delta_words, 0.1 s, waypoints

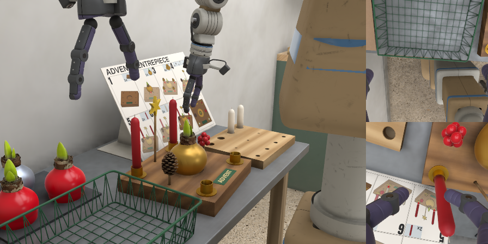R 20 296 1057, -18 98 6, -33 0 -95, 42, tips 0 -30 146, 0 29 146. L -120 127 601, 0 100 0, 46 0 89, 126, tips 0 75 146, 0 -74 147. Base. Camera 464, 0 31 95, 100 0 0

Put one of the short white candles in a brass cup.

R right 44 up 2 away 27 cw 8 open 1t500500501i500500500 L right 0 tipaway 0 B500500500
